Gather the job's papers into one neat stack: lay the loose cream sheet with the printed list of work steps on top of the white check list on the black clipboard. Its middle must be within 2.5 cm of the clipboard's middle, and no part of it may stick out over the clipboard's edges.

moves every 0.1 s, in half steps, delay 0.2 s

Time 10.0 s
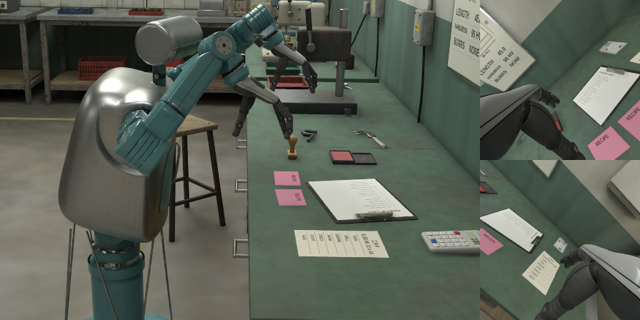C518 R514607638500600500600500499096t515488623i521606624m504606625e450605599 L540604746500600500400500500096t515512623i521394624m504394625e499578814

hold
R498494500 L498494500e506506498
R496480500e504490500 L496480500e510506494
R496464500500500498500e508478502 L496464500500500498500e510498490
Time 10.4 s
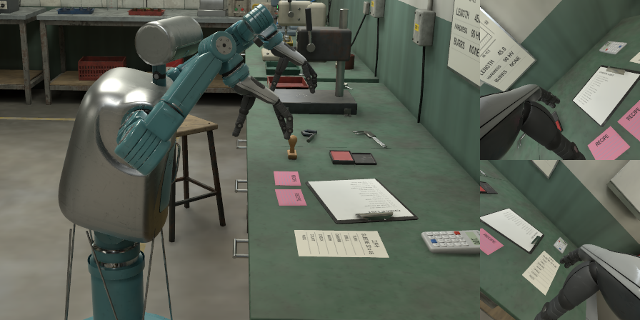C518 R514607638500600500600500499096t515488623i521606624m504606625e450605599 L540603746500600500400500500096t515512623i521394624m504394625e500578814

R498452500e508466504 L496450500e508490486
R498444500e512458506 L498442500e504482482
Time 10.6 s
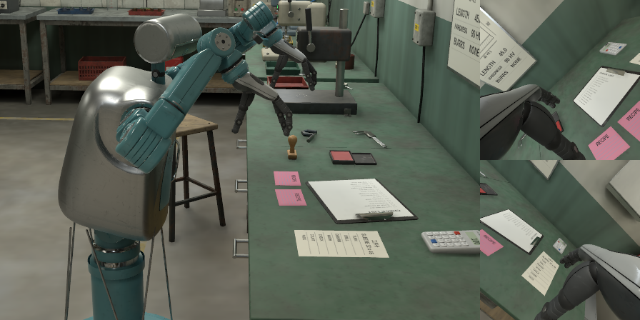C518 R513604638500600500600500499096t515488623i521606624m504606625e450604599 L539601746500600500400500501096t515512623i521394624m504394625e500579814

R498446500e512458506 L500446500e500478482
R502452500e508460506 L502452500e498476486
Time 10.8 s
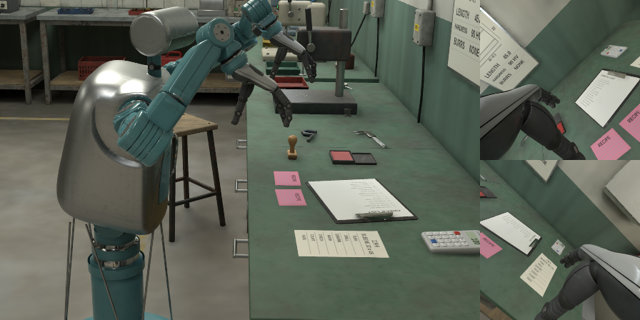C518 R513597638501600500600499499096t515488623i521606624m504606625e452598600 L539593746501600500400501501096t515512623i521394624m504394625e501576811

R502454500e506460506 L502456500e498478486
R502458502e504462504 L500460500e496478488
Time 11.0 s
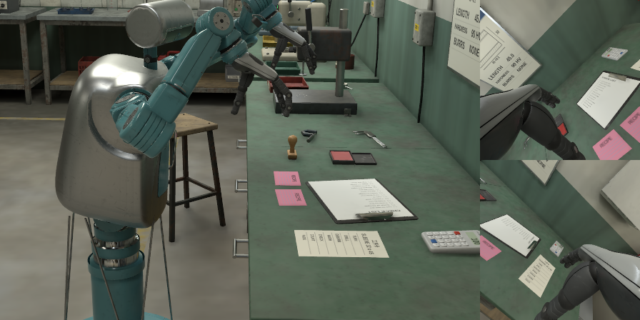C518 R513591638501600500600499499096t515488623i521606624m504606625e453594600 L539588746500600500400500500096t515512623i521394624m504394625e501574810

R502462500e506468506 L502464500e498480488
R502468500e508472506 L504468500e502488486
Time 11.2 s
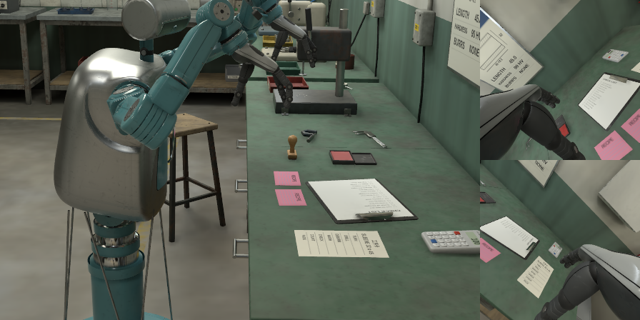C518 R513587638501600500600499499096t515488623i521606624m504606625e453590601 L539583746501600500400501500096t515512623i521394624m504394625e500571808

R504480500500500502500e502478502 L504480498e504496486
R504494500e502490502 L504494500500500502500e504510486
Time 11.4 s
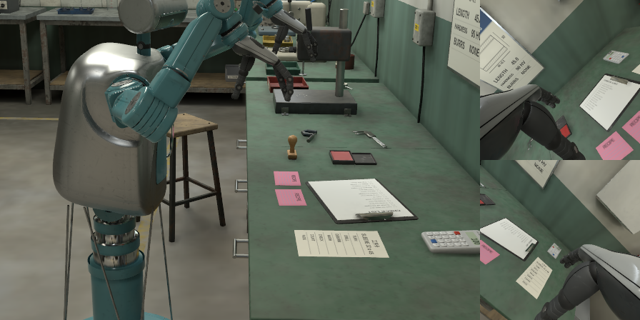C518 R513583638501600500600499499096t515488623i521606624m504606625e454587602 L539580746501600500400501500096t515512623i521394624m504394625e500570807

Re504502504
L502502500
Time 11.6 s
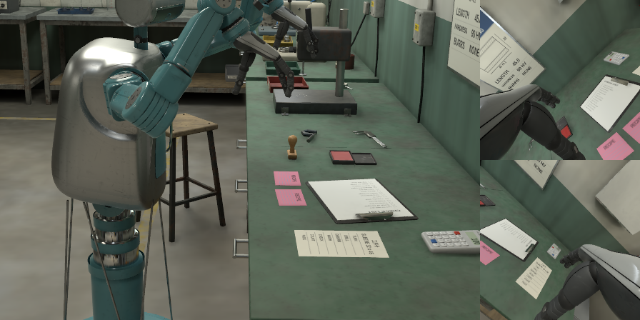C518 R514582638500600500600500499096t515488623i521606624m504606625e454585602 L539579746500600500400500500096t515512623i521394624m504394625e501571806

hold
hold
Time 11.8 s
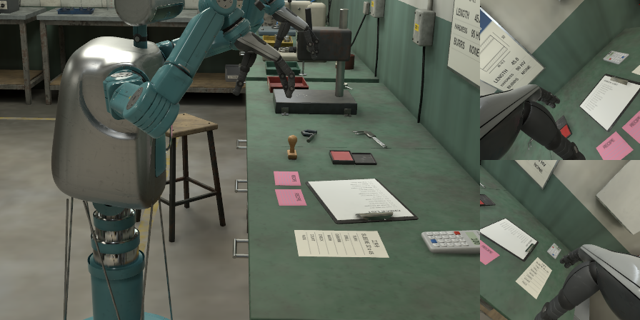C518 R514582638500600500600500499096t515488623i521606624m504606625e455586602 L540579746499600500400499500096t515512623i521394624m504394625e501571805

hold
R502502506504500500500
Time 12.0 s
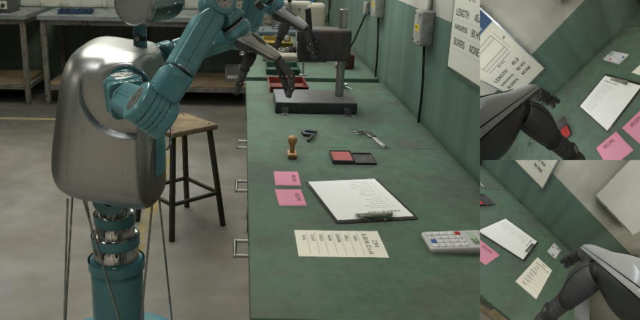C518 R514582638500600500600500499096t515488623i521606624m504606625e455586602 L540579746500600500400500500096t515512623i521394624m504394625e501571805

R504506518514500502500
R508510534526498504500
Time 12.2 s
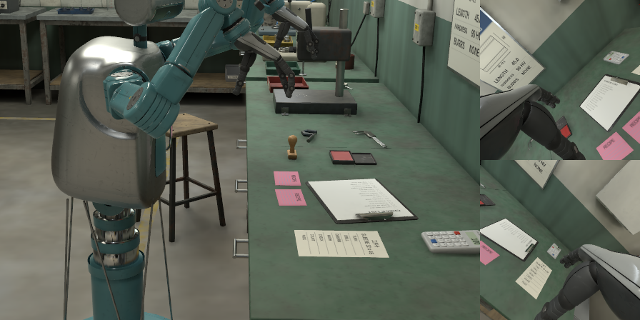C518 R514582639500600501600500499096t515488623i521606624m504606625e455586602 L540579746500600500400500500096t515512623i521394624m504394625e501571805

R512514552538498508500
R512516568552500512500
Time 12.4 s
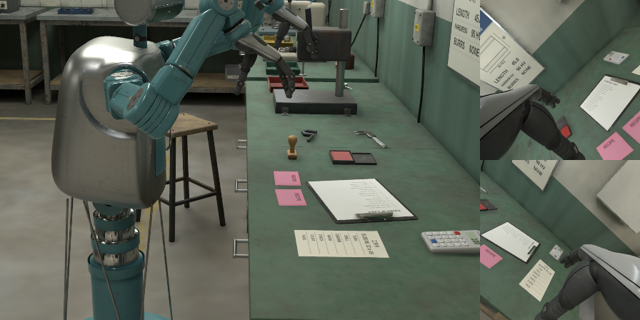C518 R514583641499600507600501500096t515488623i521606624m504606625e455586602 L540579746500600500400500500096t515512623i521394624m504394625e501571805

R510512582564504518500
R506502590578508526500
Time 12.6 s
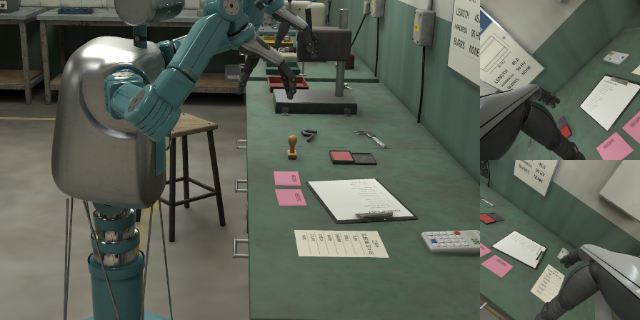C518 R516585650494596527600506501096t515488623i521606624m504606625e455588602 L540579746500600500400500500096t515512623i521394624m504394625e501571805

R504488594590510536500
R506472588602516548500e500534500
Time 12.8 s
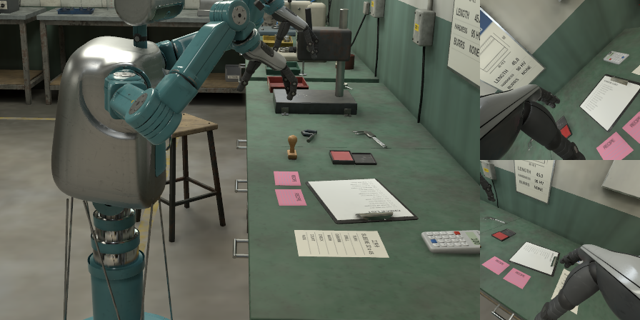C518 R516585661487584552599515501096t515488623i521606624m504606625e456590602 L540579746500600500400500500096t515512623i521394624m504394625e501571805

R514452574610522560500e498538500
R526436550618526576500e496538500
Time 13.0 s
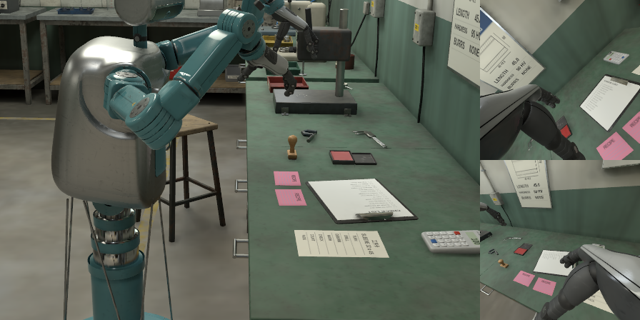C518 R516583669480566573597526504096t515488623i521606624m504606625e456592602 L540579746500600500400500500096t515512623i521394624m504394625e501571805

R544426518622528590500e488540498
R566430482626530602500e486538498
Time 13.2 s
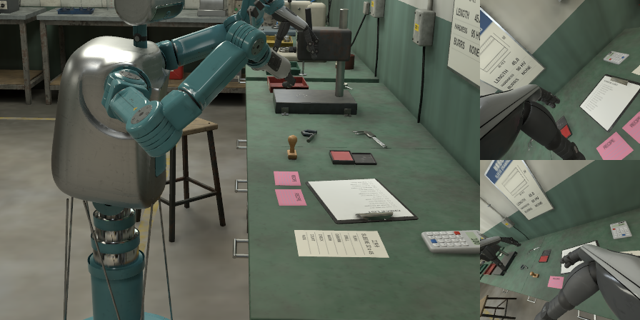C518 R519573678476513596585551514096t515488623i521606624m504606625e456598602 L540579746500600500400500500096t515512623i521394624m504394625e501571805

R590446444628530610500e482538498
R610478408630530616500e478536498
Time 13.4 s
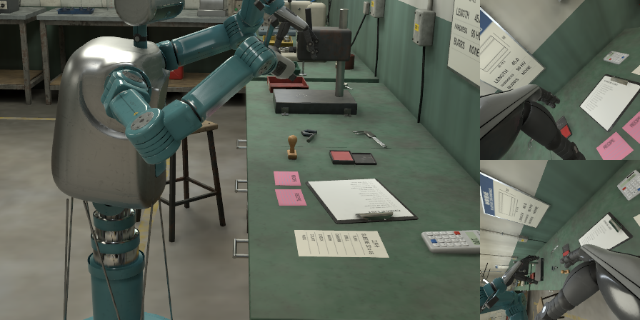C518 R526563677491463593565569534096t515488623i521606624m504606625e454602602 L540579746500600500400500500096t515512623i521394624m504394625e501571805

R620518378632528620500e474534498
R619564360632526620500e476534500
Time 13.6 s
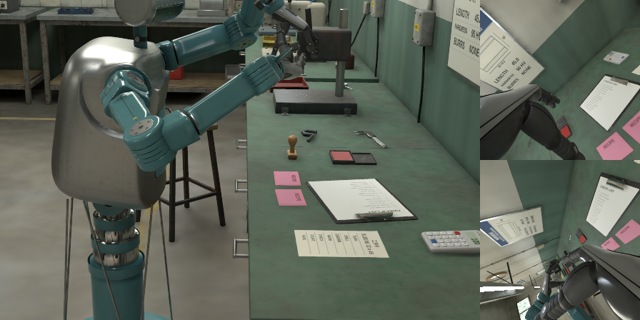C518 R535559670514434574546571554096t515488623i521606624m504606625e454604602 L540579746500600500400500500096t515512623i521394624m504394625e501571805

R609610354630526616500
R589646358626528608500
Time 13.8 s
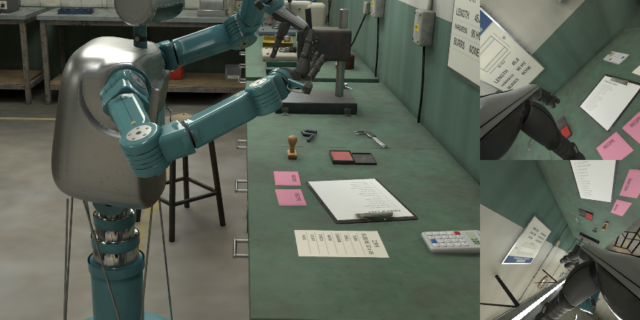C518 R552564651562425525521546587096t515488623i521606624m504606625e450609602 L540579746500600500400500501096t515512623i521394624m504394625e501571805

R560672370620530600500
R532686386612532592500
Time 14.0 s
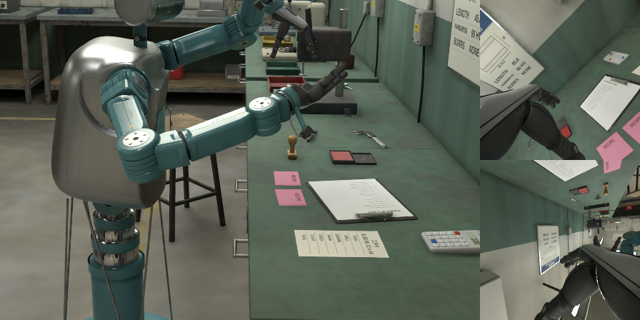C518 R561576638583444496517519597096t515488623i521606624m504606625e449611602 L540579746500600500400500501096t515512623i521394624m504394625e501571805

R506686408604534582500
R484674430592534572500
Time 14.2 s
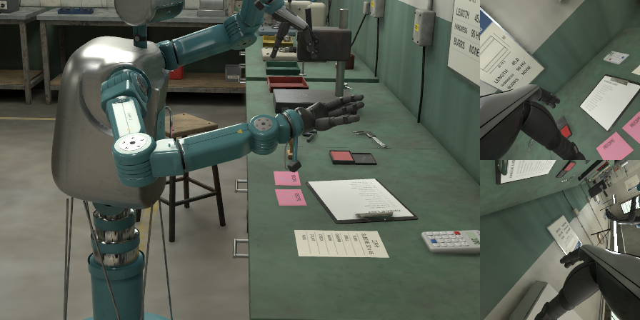C518 R567596624594484471527485595096t515488623i521606624m504606625e446613602 L540579746500600500400500501096t515512623i521394624m504394625e501571805

R470654448578532562500
R464628462564530552500
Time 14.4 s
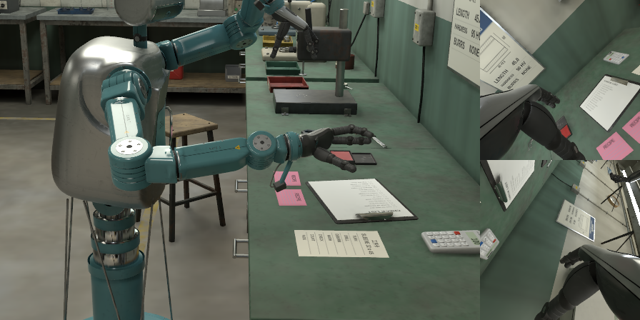C518 R566622613586533461550459576096t515488623i521606624m504606625e442616602 L540579746500600500400500501096t515512623i521394624m504394625e501571805

R466600476550526540500
R472572486536520530500
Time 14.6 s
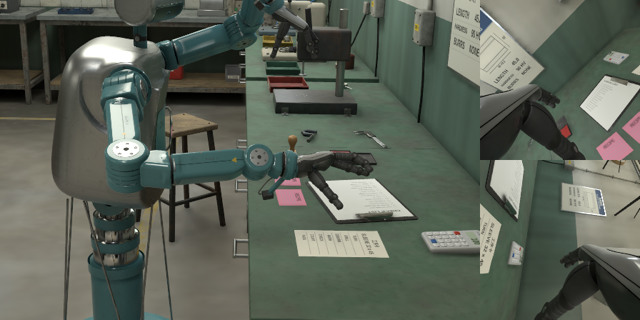C518 R562637609573558463567454559096t515488623i521606624m504606625e440617602 L540579746500600500400500500096t515512623i521394624m504394625e501571805

R480544492522512518500
R490518496508506508500
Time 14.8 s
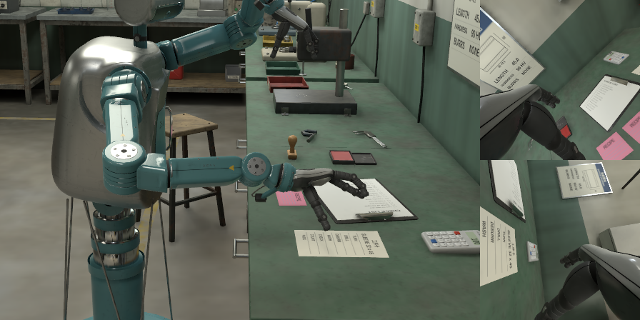C518 R558646607562571467576455547096t515488623i521606624m504606625e439618602 L540579746500600500400500500096t515512623i521394624m504394625e501571805

hold
R500500502500500500500
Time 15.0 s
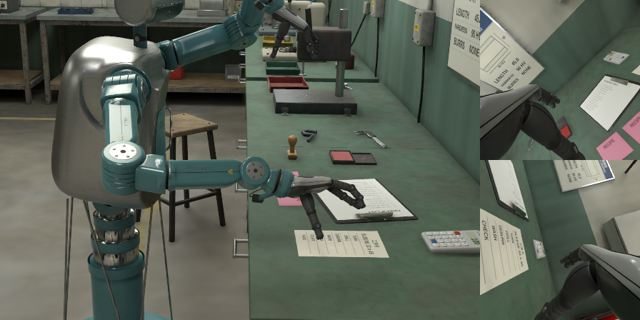C518 R557648607559574468579456543096t515488623i521606624m504606625e438618602 L540579746500600500400500500096t515512623i521394624m504394625e501571805

hold
Rt500501500i500499500m500499500
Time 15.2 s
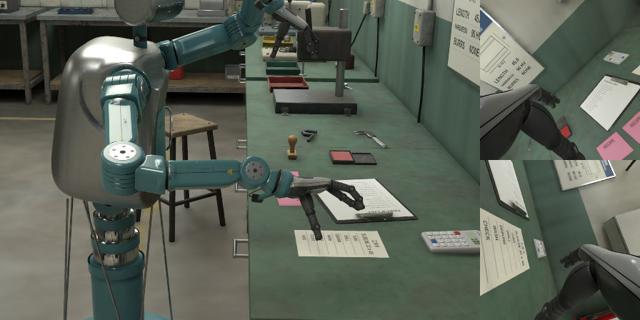C518 R557649607559574469579456543096t515488623i521606624m504606625e438618602 L540579746500600500400500500096t515512623i521394624m504394625e501571805

R498500504500496506500t500505501i500495501m500495500 L500500514
R492504510504492514500t500504501i500495501 L500500532e492490536
R486506514506490522500t500504501m500499500 L500500554e480482560
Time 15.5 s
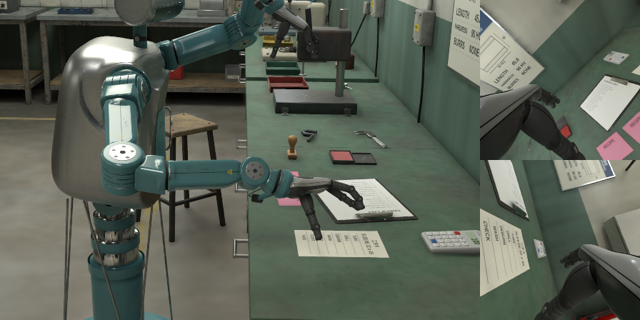C518 R557649607559575469579456543096t515489623i521605625m504606625e439617601 L540579746500600500400500501096t515512623i521394624m504394625e501571806

R480508516506488528500m500498500 L500498570e472482574
R480510516508486530500t500501500 L502500576e466484578
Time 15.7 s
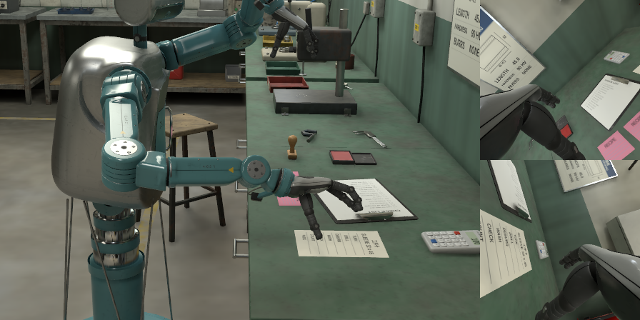C518 R555649609555579472580460545095t515492624i521601625m504602625e440612600 L540579750500600500400500500096t515512623i521394624m504394625e499569812

R480514518508486530500 L502500578e460482576
R482514518508486530500 L500500578e456482572
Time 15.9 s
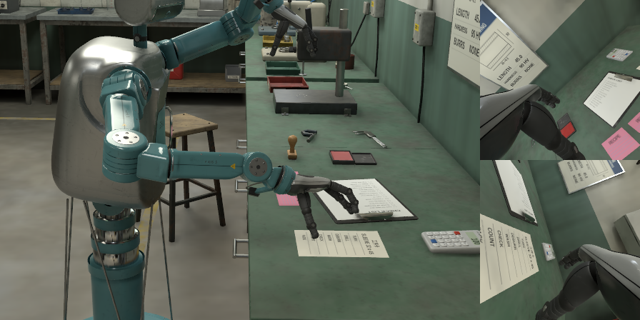C518 R554650610549583475581466547094t515493624i521600625m504603625e440609600 L540579756500600500400500501096t515512623i521394624m504394625e497568816

R482516518508484530500 L500498578e458488564
R484518518508484530500 L500500576e464504558
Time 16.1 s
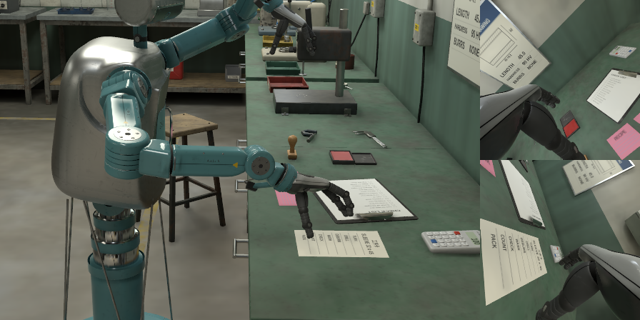C518 R551652612539590480582476551092t515493624i521600625m504601625e443609600 L540579766500600500400500501096t515512623i521394624m504394625e491566828

R484522518508486530500 L502500576
R484526516508486532500 L502502576
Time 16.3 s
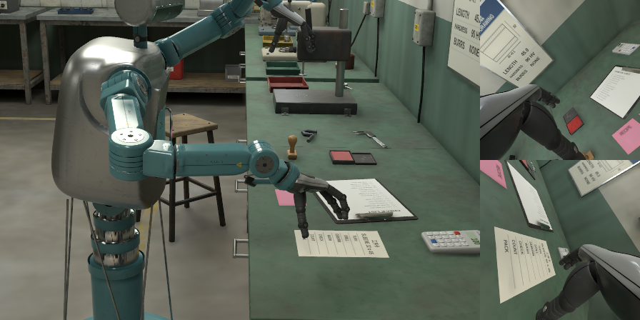C518 R548654614530594485581483556092t515493624i521600625m504601625e445611601 L540579775500600500400500500096t515512623i521394624m504394625e487566834

R486528516508486532500 L500500576
R488532514508488528500 L500500566
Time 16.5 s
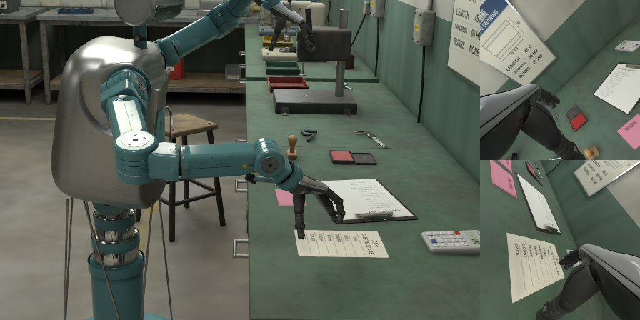C518 R546657616520597489580490560092t515493624i521600625m504601625e449613602 L540579783500600500400500501096t515512623i521394624m504394625e484568840

R492536510506490524500 L500500550
R494536506504492520500 L502500528
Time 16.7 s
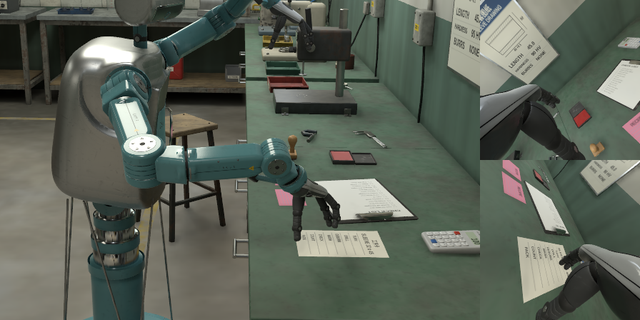C518 R544660618509599493577497564092t515493624i521600625m504601625e453616604 L540579791500600500400500501096t515512623i521394624m504394625e481570844

R498532504504492514500
R500522502502496508500 L500500502
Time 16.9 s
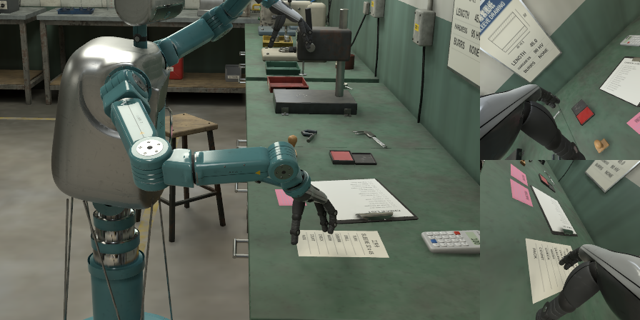C518 R543664619501600495575502566092t515493624i521600625m504601625e457618606 L540579795500600500400500501096t515512623i521394624m504394625e479571845

hold
hold
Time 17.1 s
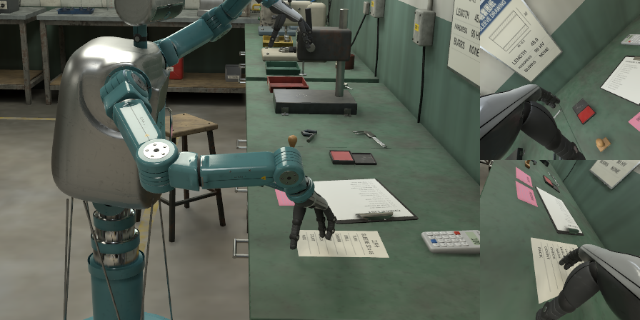C518 R543667620497600497573505568092t515493624i521600625m504601625e459619608 L540579796500600500400500501096t515512623i521394624m504394625e479571845

hold
hold
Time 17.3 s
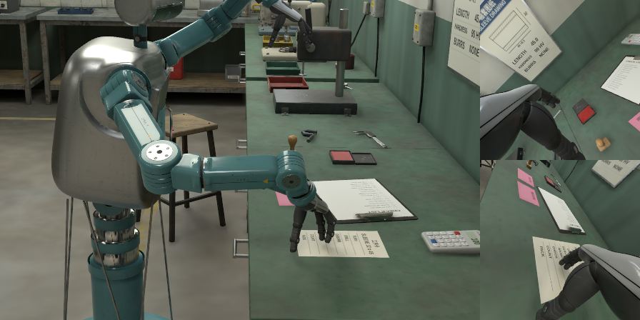C518 R543668620496600497573505568092t515493624i521600625m504601625e459619608 L540579796500600500400500501096t515512623i521394624m504394625e479571845

hold
hold
Re500510504
